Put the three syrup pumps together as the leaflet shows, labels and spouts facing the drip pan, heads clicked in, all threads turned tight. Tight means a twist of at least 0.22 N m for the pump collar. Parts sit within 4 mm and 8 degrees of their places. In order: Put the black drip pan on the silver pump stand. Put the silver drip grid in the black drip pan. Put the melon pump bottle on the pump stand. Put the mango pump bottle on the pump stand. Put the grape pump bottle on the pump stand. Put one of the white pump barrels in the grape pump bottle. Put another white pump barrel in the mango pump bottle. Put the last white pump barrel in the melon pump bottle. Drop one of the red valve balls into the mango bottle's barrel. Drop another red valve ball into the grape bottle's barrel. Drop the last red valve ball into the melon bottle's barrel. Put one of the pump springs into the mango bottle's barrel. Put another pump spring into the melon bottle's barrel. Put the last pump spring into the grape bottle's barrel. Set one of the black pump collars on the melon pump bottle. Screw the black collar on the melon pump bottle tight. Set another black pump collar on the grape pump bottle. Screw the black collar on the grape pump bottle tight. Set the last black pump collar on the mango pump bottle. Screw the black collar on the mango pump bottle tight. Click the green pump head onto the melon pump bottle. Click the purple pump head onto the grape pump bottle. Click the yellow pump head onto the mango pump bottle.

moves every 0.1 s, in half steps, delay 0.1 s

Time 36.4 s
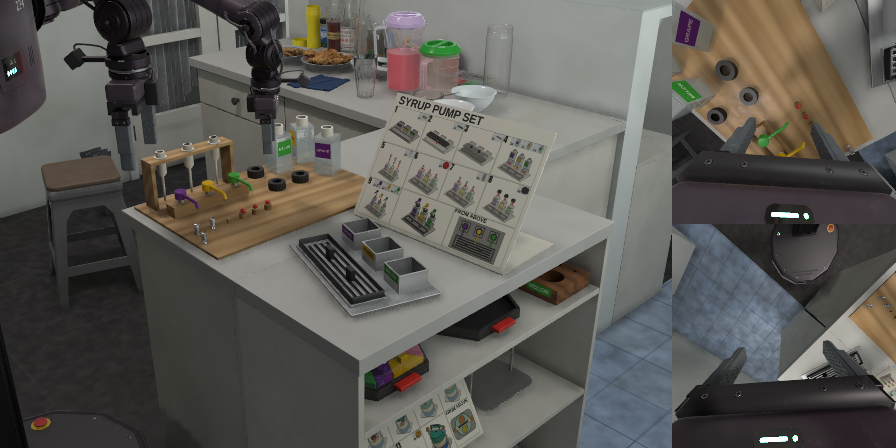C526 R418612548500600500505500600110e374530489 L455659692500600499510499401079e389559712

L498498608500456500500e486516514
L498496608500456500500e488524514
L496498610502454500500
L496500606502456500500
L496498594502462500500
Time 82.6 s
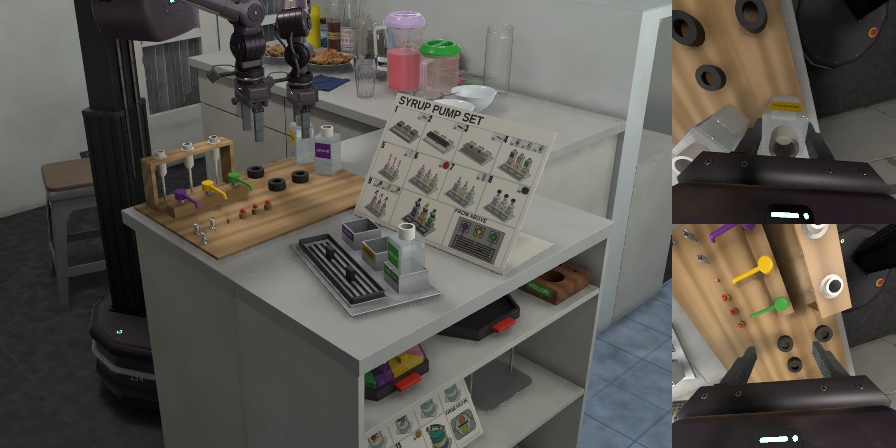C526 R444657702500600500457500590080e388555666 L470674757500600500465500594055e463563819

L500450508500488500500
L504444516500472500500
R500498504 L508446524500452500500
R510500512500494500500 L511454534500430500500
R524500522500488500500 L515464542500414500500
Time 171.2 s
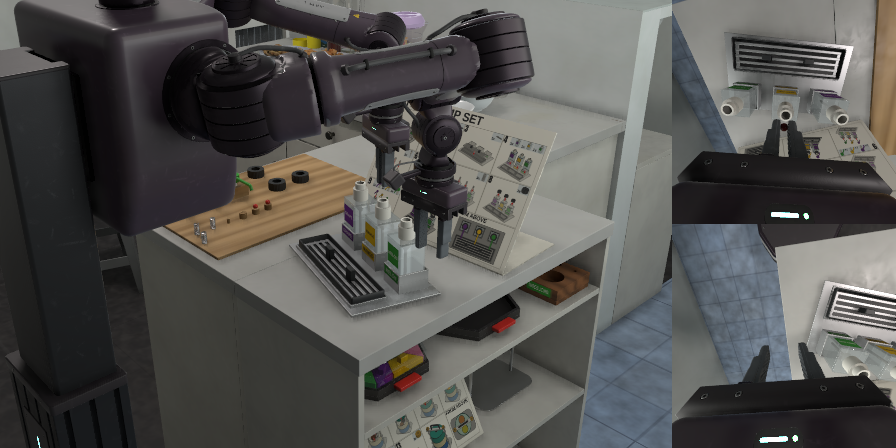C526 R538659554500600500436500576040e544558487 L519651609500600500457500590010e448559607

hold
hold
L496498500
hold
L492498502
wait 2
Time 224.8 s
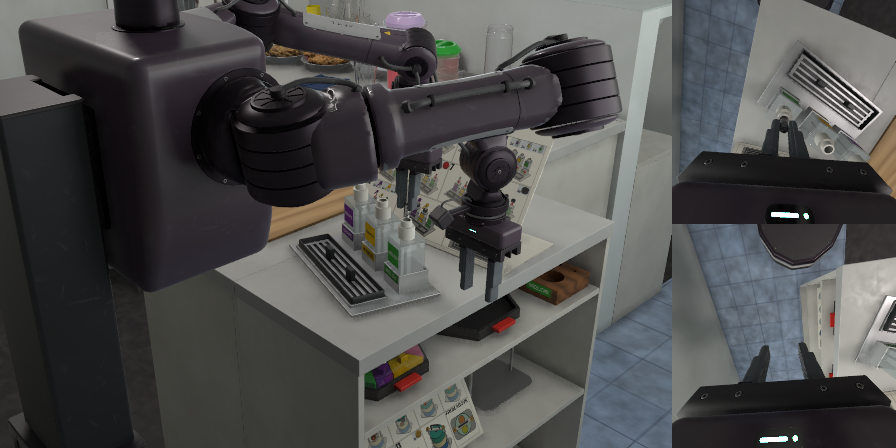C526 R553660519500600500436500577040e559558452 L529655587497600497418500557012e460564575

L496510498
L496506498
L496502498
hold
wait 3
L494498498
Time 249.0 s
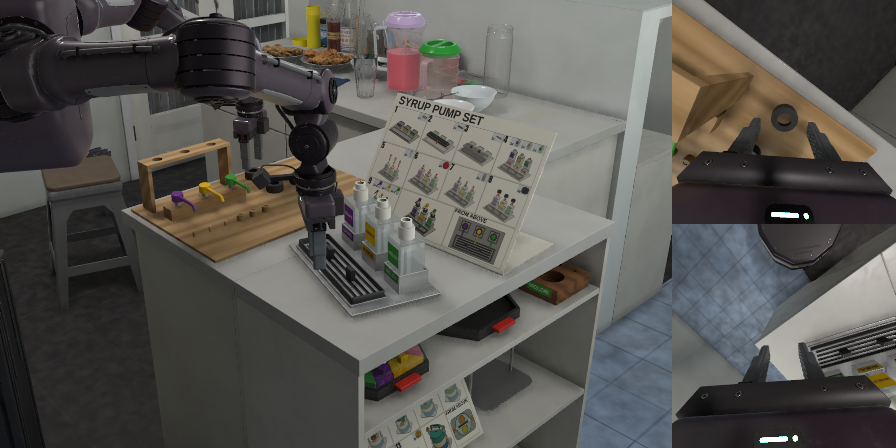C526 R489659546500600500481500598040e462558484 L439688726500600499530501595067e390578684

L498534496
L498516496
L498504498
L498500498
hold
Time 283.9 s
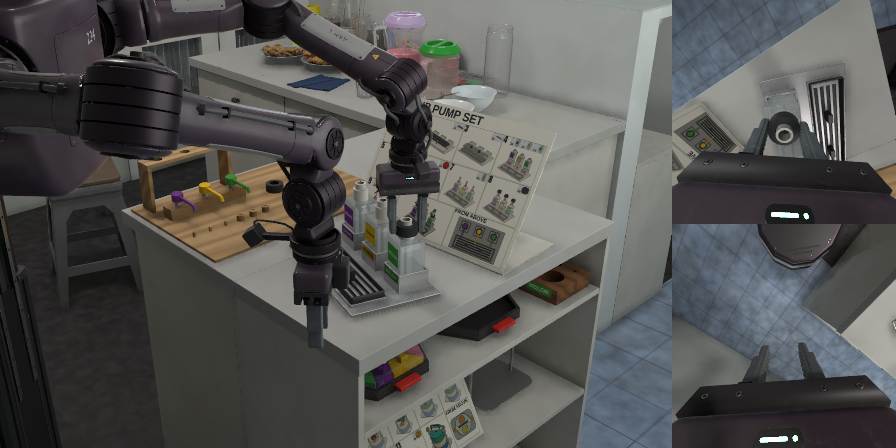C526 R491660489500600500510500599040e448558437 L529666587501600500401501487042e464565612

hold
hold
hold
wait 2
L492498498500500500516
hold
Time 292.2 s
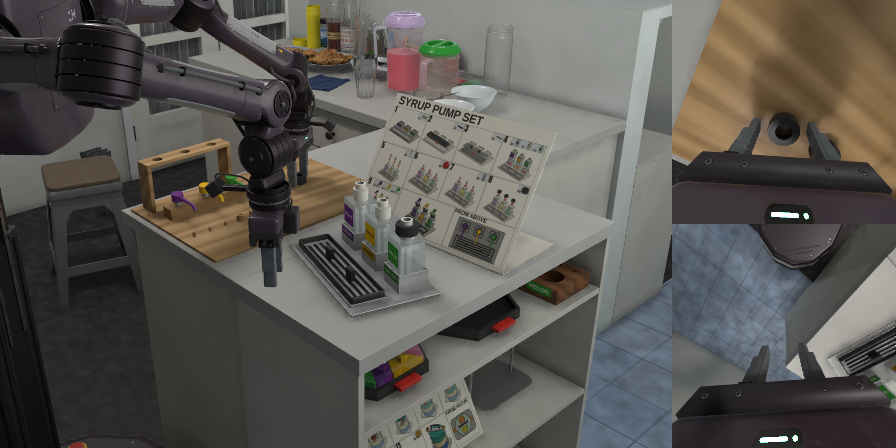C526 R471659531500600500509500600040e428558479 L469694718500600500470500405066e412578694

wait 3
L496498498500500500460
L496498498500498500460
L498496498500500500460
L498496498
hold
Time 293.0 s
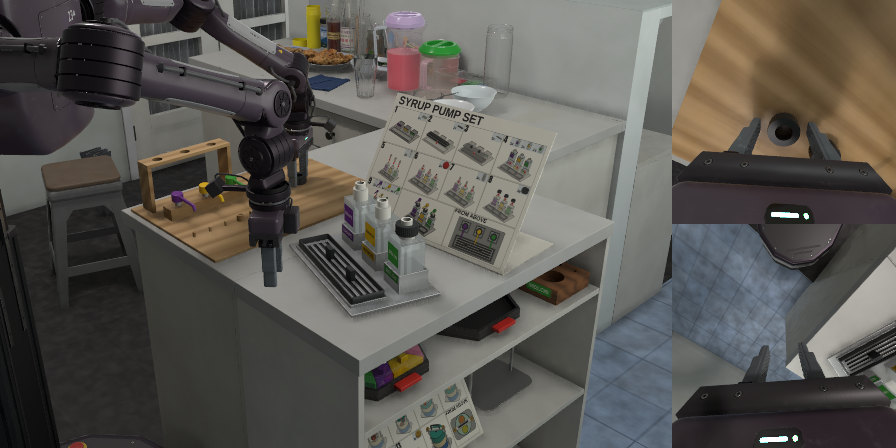C526 R471659531500600500509500600040e428558480 L469694718500600500470500405058e413579694

L496498498500500500460
L496498498500500500460
L496498498500498500490
L498494498502498500490
L498486498502500500490
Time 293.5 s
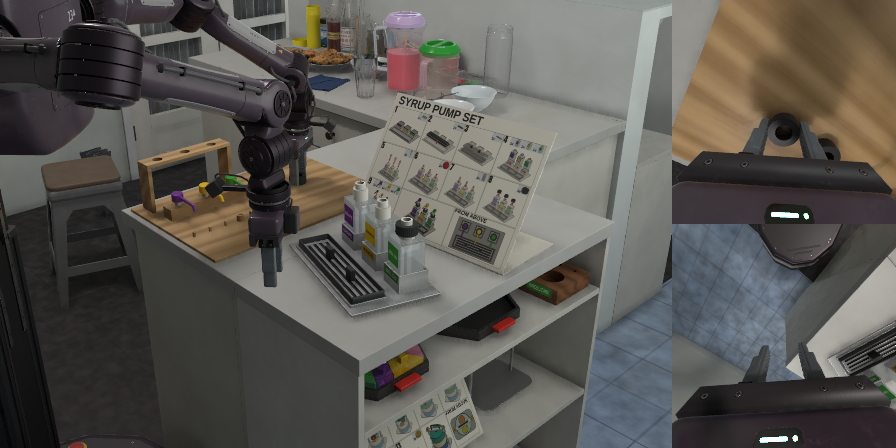C526 R471660531500600500509500600040e428558480 L469693718499600500471500404042e412578694

L498470496500500498500
L498454496500496498500
L502446486500486500500
L513442470500470500500
L523446450500448502500
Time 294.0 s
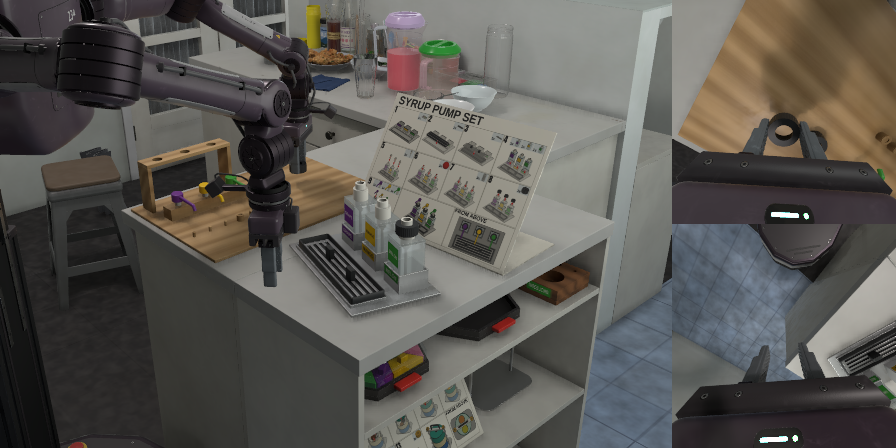C526 R471659531500600500509500600040e428558479 L471682715501600500482500402042e408573697

L531456435500430502500
L538462423500418500500
L538466417500410500500
L538466417500406500500e538496477
L540466417500406500500
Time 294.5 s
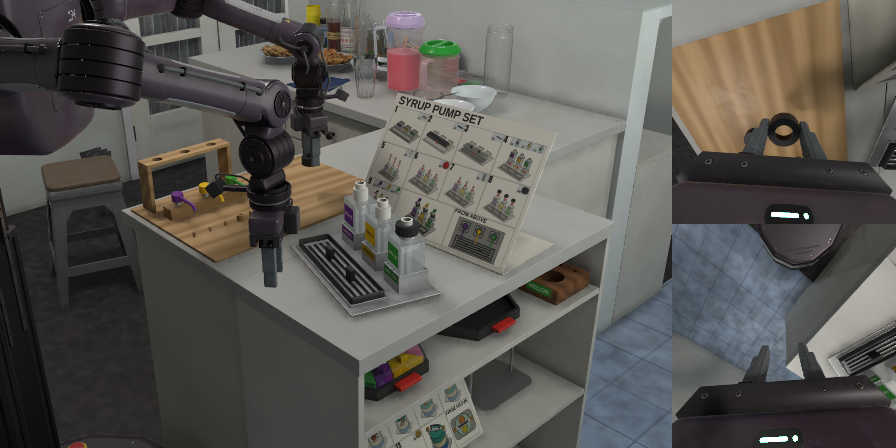C526 R471659531500600500509500600040e428558480 L481672695500600500556500417042e413572694

L542464415500408500500
L540466415500406500500
L540466415500406500500e545502461
L540466415500406500500e555482453
L540464417500406500500e557466447
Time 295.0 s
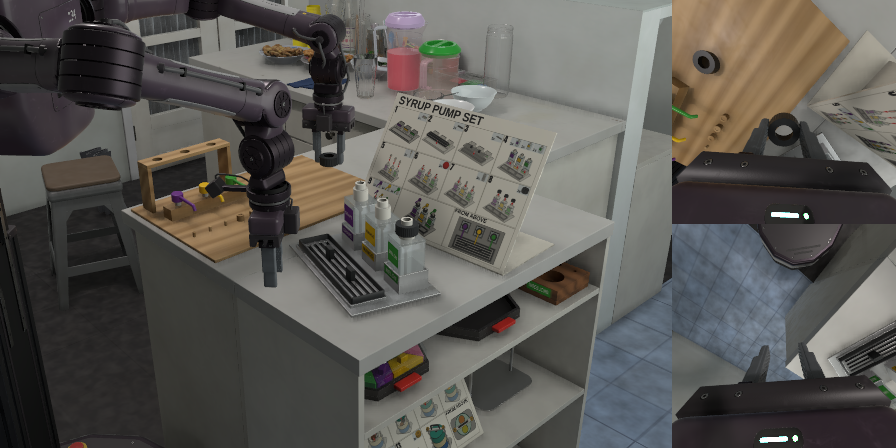C526 R471660531500600500509500600040e428558480 L493663672500600500600500491042e424570686

L540462417500406500500e555466443
L540464417500408500500e551474437
L540466417500408500500e549482433
L540466417500406500500e548484425
L540466415500406500500e546482417
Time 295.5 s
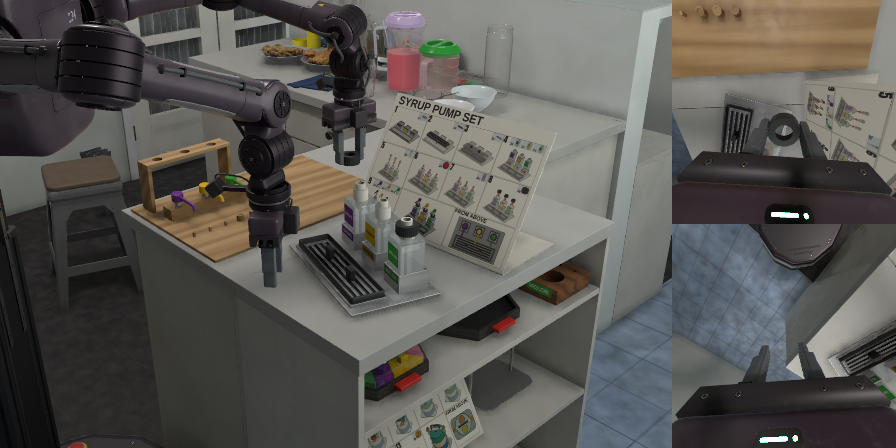C526 R471659531500600500509500600040e428558480 L504654649500600499570501571042e436563670

L536468421500412500500e540488417
L531470431500422498500e532492423
L523478446500438498500e525498429
L515484464500458500500e517500446
L506490480500476500500e511504466
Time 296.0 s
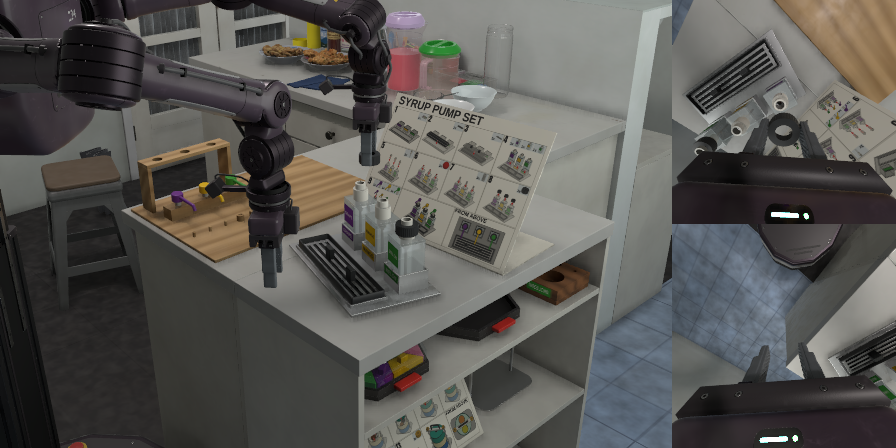C526 R471660531500600500509500600040e428558480 L513647632500600500513500599042e443559653

hold
hold
hold
L494498500500500500500
hold
L496498500
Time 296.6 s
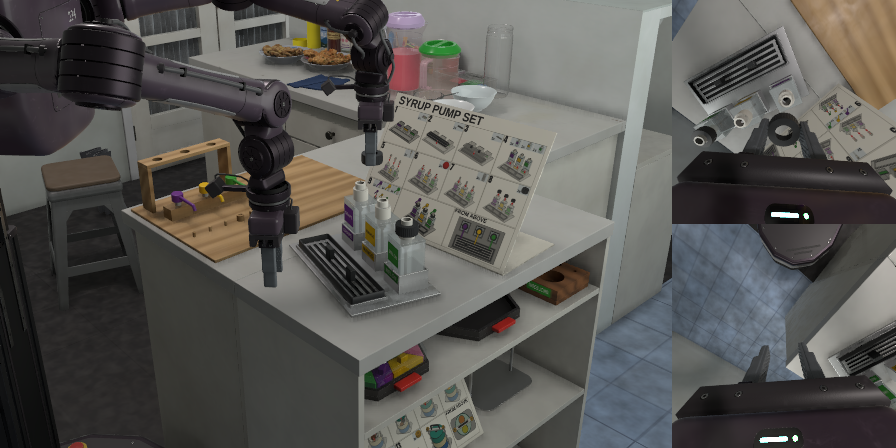C526 R471660531500600500509500600040e428558479 L513647631500600500509500600042e443560652

hold
hold
hold
L490502500
L484508502
L476516506
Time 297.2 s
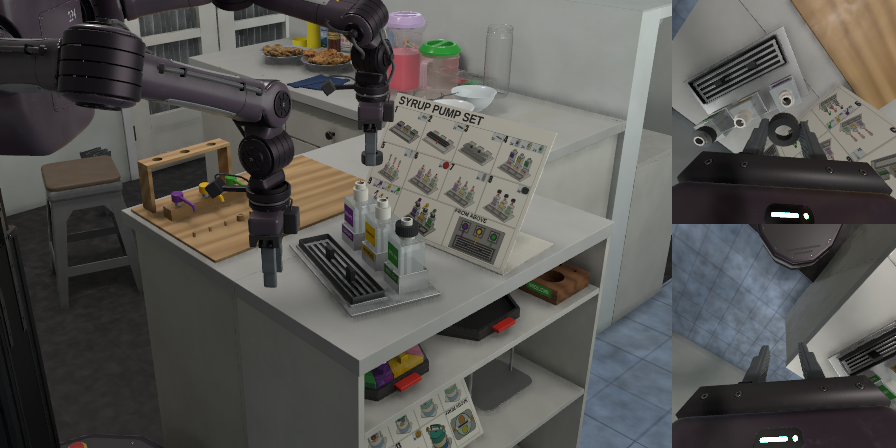C526 R471660531500600500509500600040e428558479 L513647631500600500509500600042e443560653

L470524507
L474534505
L482542504
L490540502
L494534498
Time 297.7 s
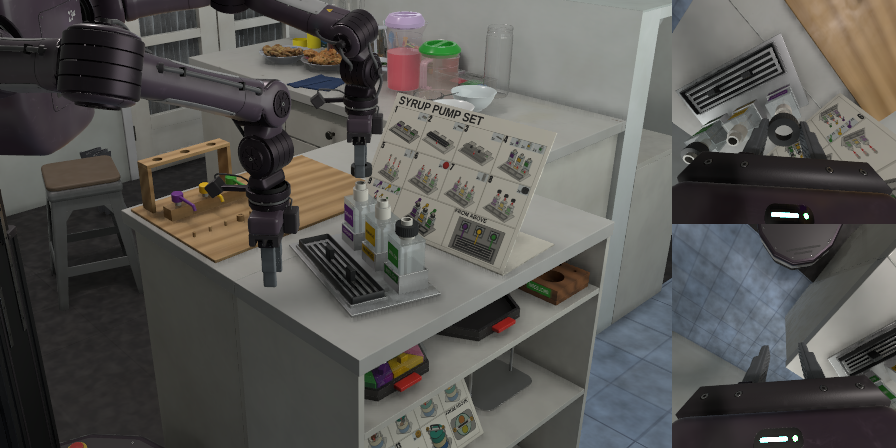C526 R471659531500600500509500600040e428558480 L508656633500600500509500600042e441564659

L496526498
L496518500
L496512500
L496508500
R498498500 L496506500
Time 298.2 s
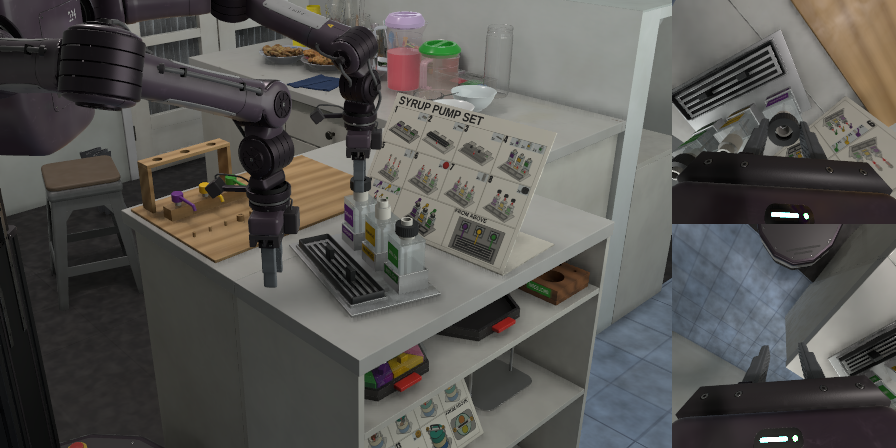C526 R471660531500600500509500600040e428558479 L507663633500600500509500600042e442567658

L498504500
hold
L496498500
hold
hold
hold
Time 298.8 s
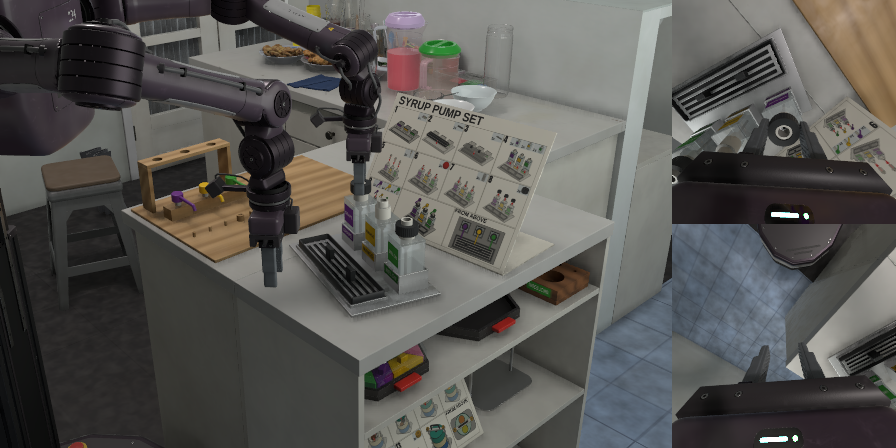C526 R471659531500600500509500600040e428558480 L508664633500600500509500600042e442568658

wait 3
L496498500500546500500
L496498500500592500500e508482486
L494498500500608500500
L494498500500608502500
L494498500500608502500e506500486
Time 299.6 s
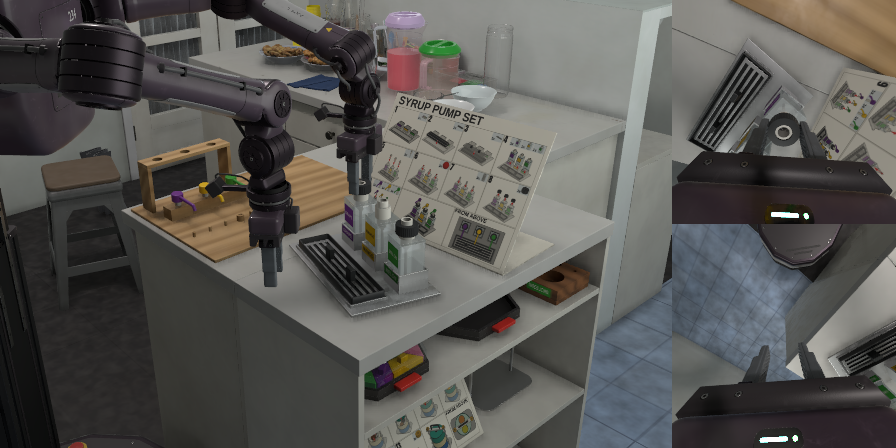C526 R471659531500600500509500600040e428558480 L507664633500600500567500574042e442563656

L496498498500608500500
L494498498500608502500e506506488
L494498498500610502500e506512490
L494498498500608502500e506510492
L494498500500608502500
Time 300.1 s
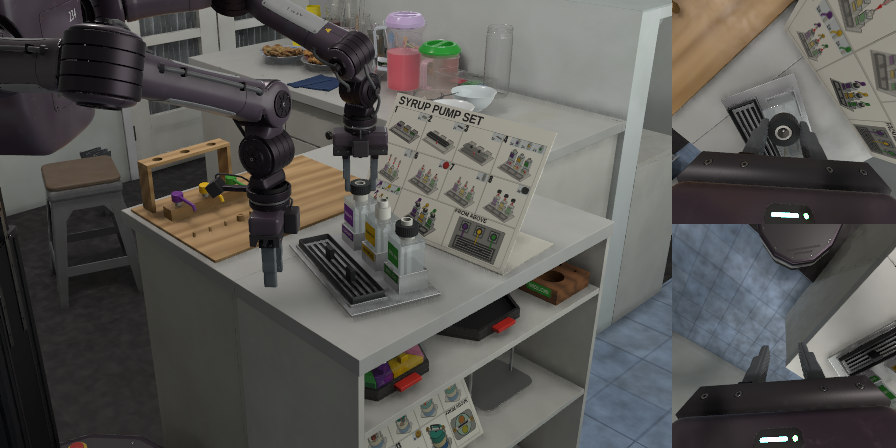C526 R471660531500600500509500600040e428558480 L508664633501600500598500481042e442563657

L494498500500608502500e504508486
L494498500500610502500e504512488
L494498500500610502500e504512488
L494498500500608502500
L494500500500608502500e506502486
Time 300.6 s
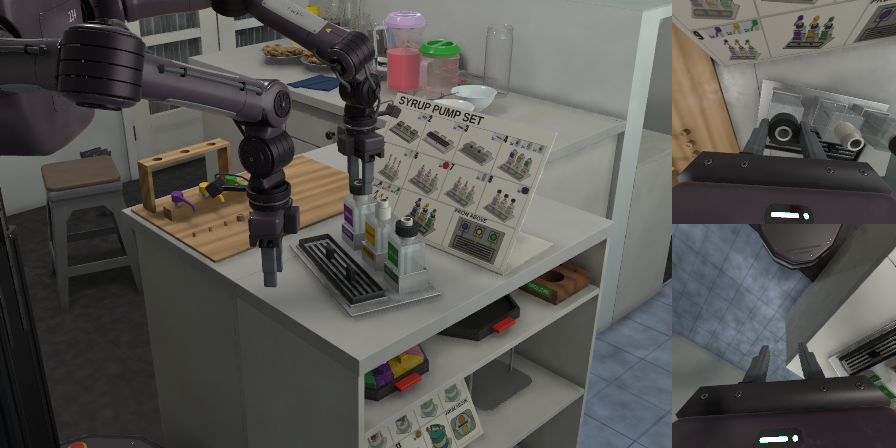C526 R471659531500600500509500600040e428558479 L508664633500600500534500406042e442563656

L494498500500608500500e502510488
L494498500500608500500e502510492
L496500500500608502500e506506486
L496500500500610502500e506504484
L496500500500610502500e506508488
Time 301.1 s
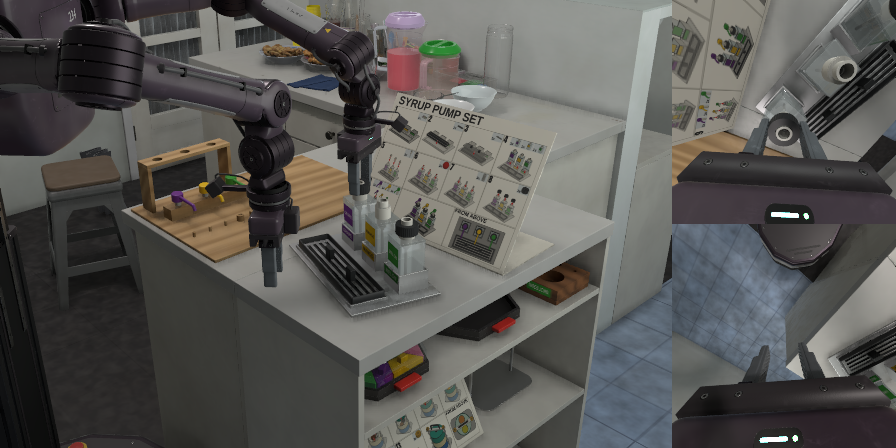C526 R471659531500600500509500600040e428558479 L508664633500600500437500422042e442563656

L494498500500608502500e506508494
L494498500500608500500
L496498500500610502500
L496498500500602502500
L496498500500562502500
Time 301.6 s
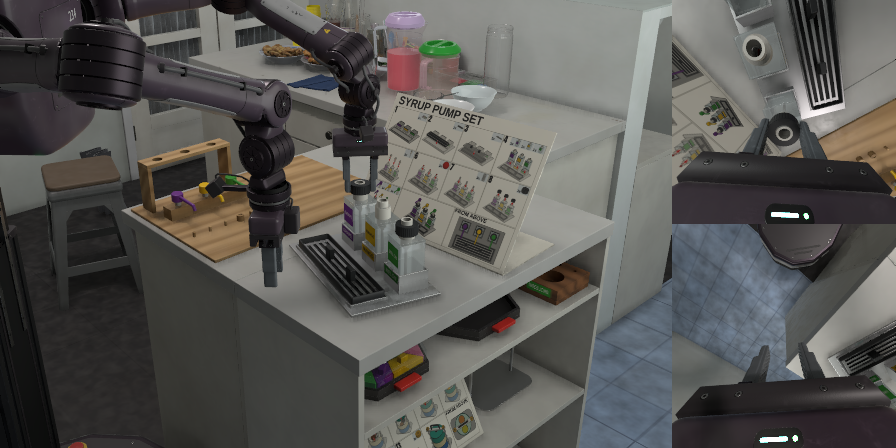C526 R471659531500600500509500600040e428558480 L508664633500600500401500514042e443560655

L496498500500522500500
hold
hold
L496498500500500502514
hold
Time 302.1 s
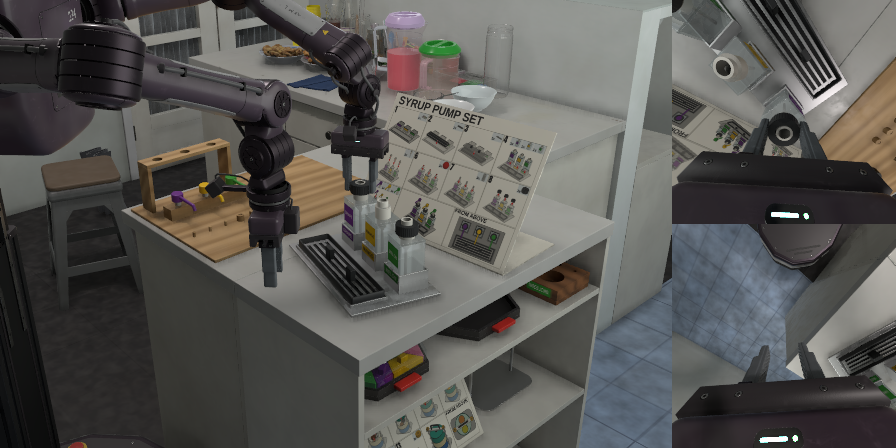C526 R471659531500600500509500600040e428558480 L508664633500600500405500532042e443559654

hold
hold
hold
hold
L496498500500492500500
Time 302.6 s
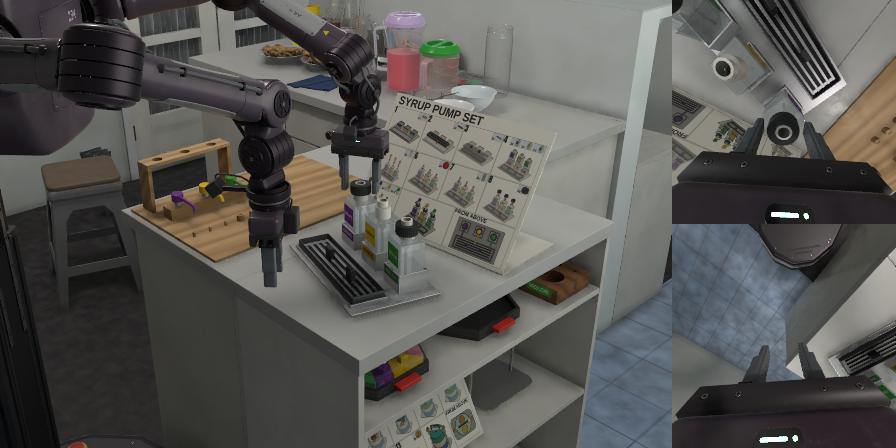C526 R471659531500600500509500600040e428558480 L508664633500600500405500532056e443560654

L496498500500452498500
L496498500500408498500
L496498500500388500500
L496500500500384500500
L498500500500384500500
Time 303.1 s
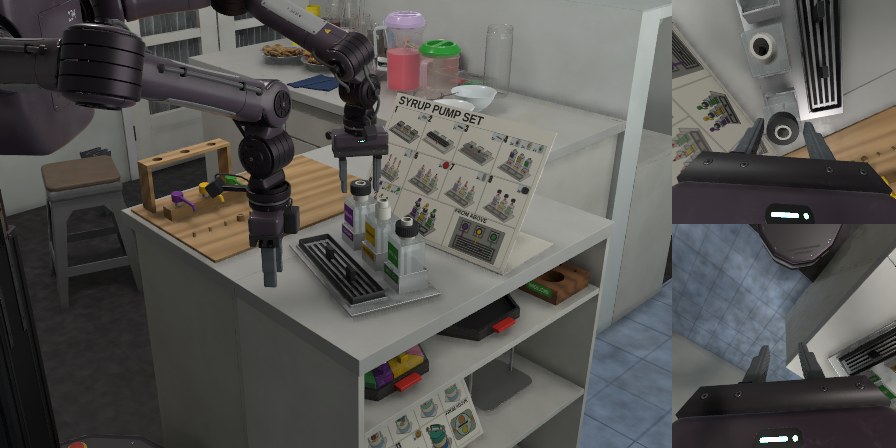C526 R471659531500600500509500600040e428558480 L508664632500600500406500465056e442565656

L496498500500384500500
L496498500500384498500
L496498500500386498500
L496498500500386500500e500516490
L496498500500384500500e504508488
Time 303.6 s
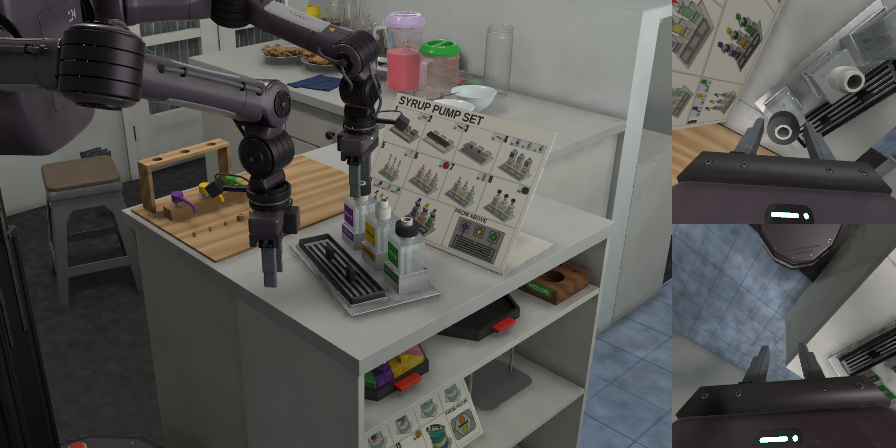C526 R471659531500600500509500600040e428558480 L508664633500600500489500401056e442571658

L496498500500384500500e506506488
L496498500500384500500e504502488
L496498498500386500500e506502486
L496498498500386500500e502506488
L496498500500384500500e506504488
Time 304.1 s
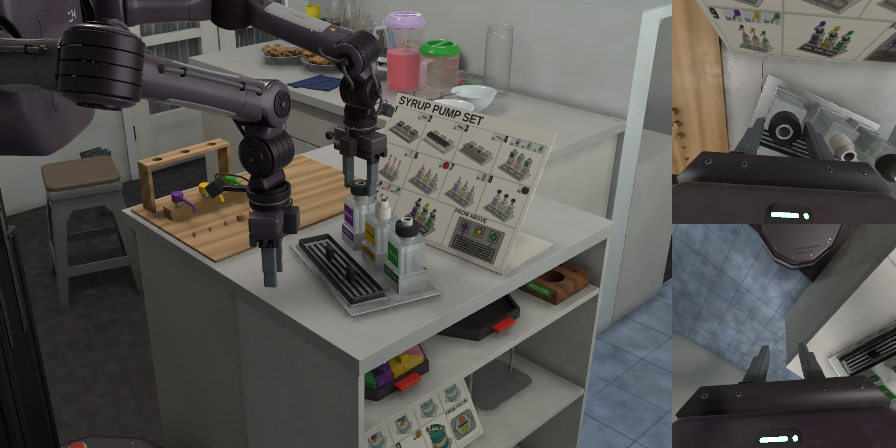C526 R471659531500600500509500600040e428558480 L508664632500600500583500444056e442571658

L496498500500384500500e506500488
L496498500500384500500
L496498500502384500500e504506488
Re504502504 L496498500502384500500e502496486
L498496498500386498500
